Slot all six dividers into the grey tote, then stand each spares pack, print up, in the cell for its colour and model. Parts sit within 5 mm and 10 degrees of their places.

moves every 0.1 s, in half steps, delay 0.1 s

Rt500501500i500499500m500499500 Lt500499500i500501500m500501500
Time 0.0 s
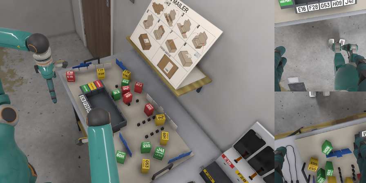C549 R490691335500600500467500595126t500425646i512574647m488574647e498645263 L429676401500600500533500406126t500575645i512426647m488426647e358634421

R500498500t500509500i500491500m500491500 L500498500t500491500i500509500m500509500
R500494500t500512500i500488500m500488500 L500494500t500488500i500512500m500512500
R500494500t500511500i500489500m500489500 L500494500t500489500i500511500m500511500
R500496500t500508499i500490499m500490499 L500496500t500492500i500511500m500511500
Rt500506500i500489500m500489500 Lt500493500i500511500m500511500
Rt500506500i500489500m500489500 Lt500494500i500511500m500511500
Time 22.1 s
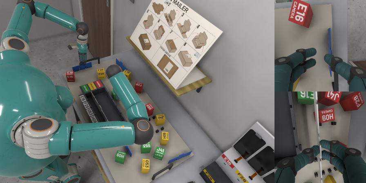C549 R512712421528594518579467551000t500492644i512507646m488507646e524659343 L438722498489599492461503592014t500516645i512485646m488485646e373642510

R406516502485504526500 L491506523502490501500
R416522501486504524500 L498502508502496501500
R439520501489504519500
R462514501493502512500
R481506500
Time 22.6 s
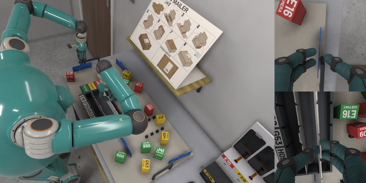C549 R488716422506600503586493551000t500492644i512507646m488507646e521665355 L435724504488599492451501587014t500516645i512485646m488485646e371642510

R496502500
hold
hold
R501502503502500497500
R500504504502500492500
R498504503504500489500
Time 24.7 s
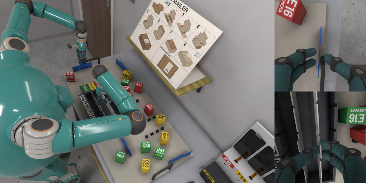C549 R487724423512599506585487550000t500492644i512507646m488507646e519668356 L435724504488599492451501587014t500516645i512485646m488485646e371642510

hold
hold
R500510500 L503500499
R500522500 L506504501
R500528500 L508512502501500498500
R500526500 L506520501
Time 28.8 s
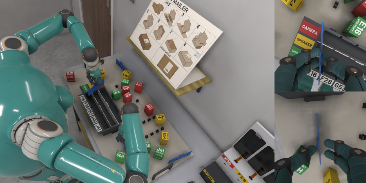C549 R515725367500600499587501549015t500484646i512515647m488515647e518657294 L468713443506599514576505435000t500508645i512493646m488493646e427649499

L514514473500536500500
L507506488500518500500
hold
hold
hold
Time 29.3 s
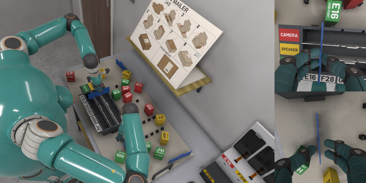C549 R515725367500600499587501549015t500484646i512515647m488515647e518657294 L472716437510599512551506414000t500508645i512493646m488493646e432651496

L491502499502500497500
L485504498506502494500
L489506498
L497508498
L500510500
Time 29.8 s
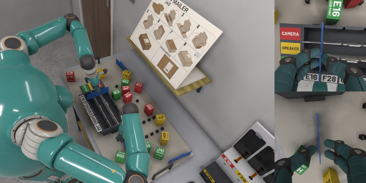C549 R515725367500600499587501549015t500484646i512515647m488515647e518657294 L470717437512598515550506414000t500508645i512493646m488493646e432652496

L500510500
L497508498
L495508497
L497508498
L500508500499500502500
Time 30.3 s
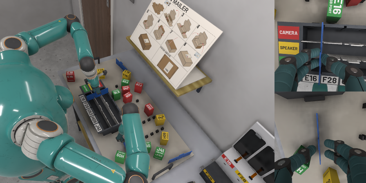C549 R515725367500600499587501549015t500484646i512515647m488515647e518657294 L470719436512598515551506414000t500508645i512493646m488493646e432653496

L503510502497500505500
L507512504496500507500
L505508503497500505500
hold
hold
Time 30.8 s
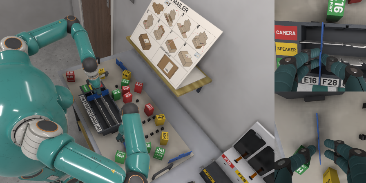C549 R515725367500600499587501549015t500484646i512515647m488515647e518657294 L470722437508599512550507414000t500508645i512493646m488493646e432655496

R497508498 L500510500
R495518497 L500522500502500501500
R495526497500498500500 L500528500
R498526499t500505500i500495500m500495500 L500528500
R499522502 L500524500
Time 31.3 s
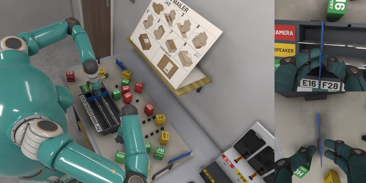C549 R514728367500600499587501549015t500484646i512515647m488515647e518659294 L470726437508599513550507414000t500508645i512493646m488493646e433657495

R499514502t500505500i500494500m500494500 L500520500
R500508500t500505500i500494500m500494500 L500512500
Rt500505500i500494500m500494500 L500506500t500492496i500507497m500507497
Rt500505500i500494500m500495500 Lt500497499i500502499m500503499
Rt500504498i500497498m500497498 L500500500t500501500i500499500m500499500
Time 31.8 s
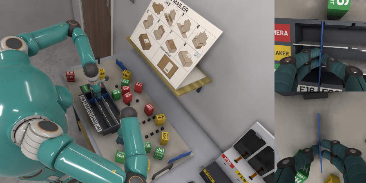C549 R514732367500600499587501549000t500491646i512508647m488508647e518661294 L470730437508599513550507414000t500508645i512493646m488493646e433660495

Rt500509495i500494496m500494496 L500498500t500502500i500498500m500498500
R501498498t500513493i500491495m500491495 L500494500t500503500i500497500m500497500
R501484498t500512494 L502482501500498500500t500504500i500496500m500496500
R499466502i500490496m500490496 L503468507498496499500t500506500i500494500m500494500
R496438507500496500500 L509454528495484497500
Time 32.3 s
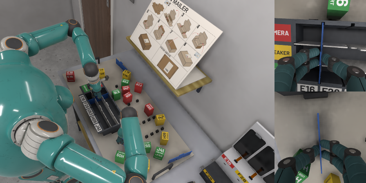C549 R514730367500600499587501549000t500492645i512507646m488507646e518660294 L470728437508599513551507414004t500512645i512490646m488490647e433659495

R490416517500488500500 L518450555490468494500m500496500
R474422540501468498500e518470541 L529468587484446493500i500498500
R457444568501446498500e529488573 L540488612479430492500
R443470592501428498500 L545498627476422493500
R434488607501416498500 L548500631476422493500e435496527
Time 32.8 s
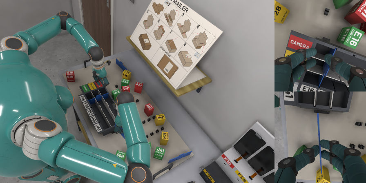C549 R509713375501600500573499568000t500492645i512507646m488507646e522654302 L477719454509599505579495439014t500516645i512485646m488485647e419654504

R427498615503410499500 L547502633474420496500
R426498616504408500500 L548498631473420498500
R429500616504408500500 L546502630472420500500
R431502612504410500500 L547508628473422502500
R436504599503420502500 L545514620475428506500
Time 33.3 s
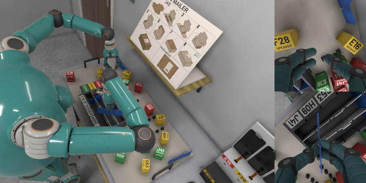C549 R490711405500600503500497600000t500492645i512507646m488507646e525659339 L490719489514598488599487511014t500516645i512485646m488485647e409655508

R448508583503434502500 L540516605477436507500
R466516557504456500500 L528516577483452506500
R482522531503474499500 L520512549491468504500
R491520511 L512504523497484501500
R498512503 L505500508500496500500
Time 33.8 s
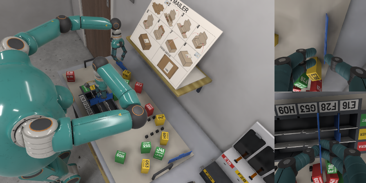C549 R478715425497600504450495586000t500492645i512507646m488507646e519662360 L499723513517596477580500559014t500516645i512485646m488485647e418660504

R500506500502500501500
hold
hold
hold
R501504503502502497500
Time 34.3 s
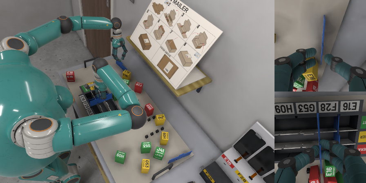C549 R478717425497600505449494586000t500492645i512507646m488507646e519663360 L500723514517596477579500561014t500516645i512485646m488485647e419661503

R502508504506502494500
R501508503506500494500
R502508501
R502510501
R500510500
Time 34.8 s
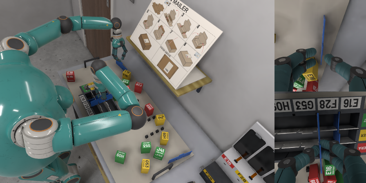C549 R478718426500600508449493586000t500492645i512507646m488507646e519664360 L500723514517596477579500561014t500516645i512485646m488485647e419661503

R497510498
R495508497
R497508498
R500508500499500502500
R505510503497500505500
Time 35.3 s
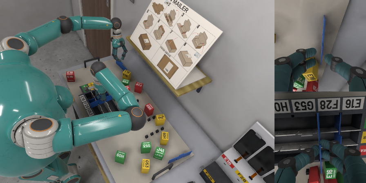C549 R478721425500600508449493586000t500492645i512507646m488507646e519665359 L500723514517596477579500561014t500516645i512485646m488485647e419661503

R507510504496500507500
R503506502497500505500
hold
R500500500
hold
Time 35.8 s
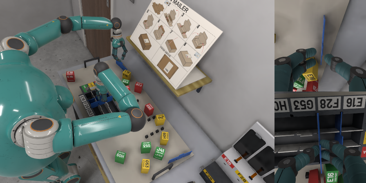C549 R479723426496600505450493586000t500492645i512507646m488507646e519666359 L500723514517596477579500561014t500516645i512485646m488485647e419661503

R500502500
R500512500 L503500499
R500522500 L505502499
R500528500 L508512498503500499500
R500528500 L507522500
R500524500 L503530499
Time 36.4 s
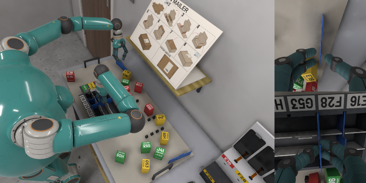C549 R478727426496600505450494586000t500492645i512507646m488507646e518669359 L501725514518596478579499561014t500516645i512485646m488485647e420661503

R500518500e500502500 L502530501t500497500i500504500m500504500
R500512500 L500524500t500496500m500505500
R502506501t500509496i500493497m500493497 L498518499i500505500m500505500
Rt500503499i500497499m500498499 Lt500496500i500505500m500505500
R500500500t500499500i500501500m500501500 Lt500496500i500505500m500505500
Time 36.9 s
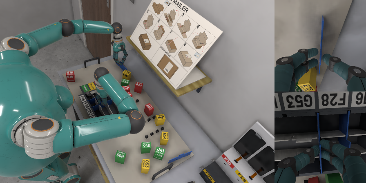C549 R479731426496600505450493586000t500492645i512507646m488507646e518670359 L501731514518596478579499561006t500513645i512489646m488489647e421664502

Rt500498500i500502500m500502500 Lt500496500i500505500m500505500
R500494500t500497500i500503500m500503500 Lt500496500i500505500m500505500
R501482498t500496500i500504500m500504500 Lt500499499i500501499m500502499
R508468495t500494500i500506500m500506500 L502498501t500494497i500504497m500505497
R524456484 L502486501t500489495i500508496m500508496
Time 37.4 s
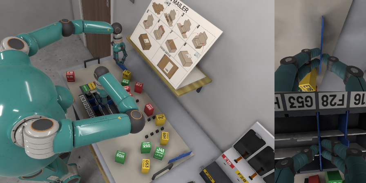C549 R479728426496600505450493586006t500488645i512511647m488511647e518669359 L501731514518596478579499561000t500510645i512493647m488493647e421664502

R547454468498502499500i500504500 L501466498t500488494i500509496m500509496
R577468448m500502500 L499436495
R598488433497504501500 L494416487m500509496
R610498426497504501500 L486422473
R613500423498504499500 L479444457
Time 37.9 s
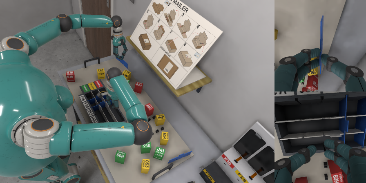C549 R497721413497600504452495587015t500484645i512516647m488515647e524663344 L501717512518596479579499561000t500508644i512493646m488494646e419658503

R615500424499504497500 L471470443
R615500424497504498500 L468488432499502502500
R615500424497504498500e495478422 L469500428499516502500
R615500424497504498500e493478430 L472502430499532502500
R616500423498504499500e491482441 L474500431499556502500
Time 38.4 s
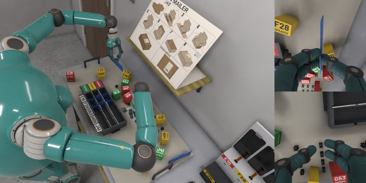C549 R528720392498600503455497589015t500484645i512516647m488515647e525659319 L493711495516596478584499555000t500508644i512493646m488494646e409654508

R616502423498504499500 L475502432499578502500
R615500424498506496500 L478500431499592502500
R615502424 L480500432498596503500
R615504424498504496500 L483500434499598502500
R615506424498504496500 L485500435499598502500
